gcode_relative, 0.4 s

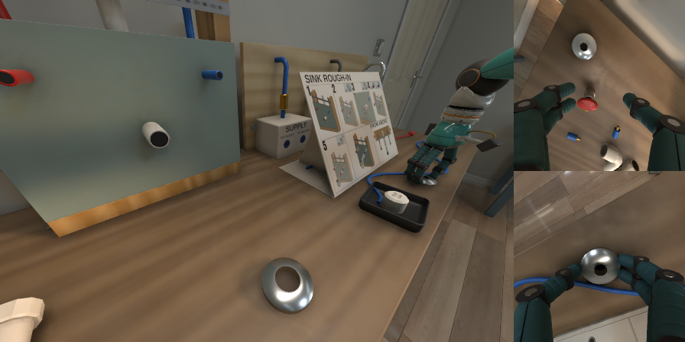R 472 -563 20, 0 1 -100, 0 100 1, 47, tips 0 -32 146, 12 32 147, -12 32 147. L 403 585 130, 0 0 -100, 85 -53 0, 63, tips 0 40 146, 12 -39 147, -12 -39 147. Base. Head -14 30. Camera 196 -22 266, 84 -21 -50, -24 -97 0

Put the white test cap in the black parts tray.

T1 G91 G1 X0.2 Y50.4 Z54.8 A4.6 B-10.3 C-0.4 S31.5
T1 M100 (thumb) 0.0 4.2 -1.1
T1 M100 (index) 0.0 -3.5 -1.1
T1 M100 (middle) 0.0 -3.4 -0.9
T2 G91 G1 X0.7 Y61.8 Z-50.9 A0.1 B0.0 C24.9 S63.5
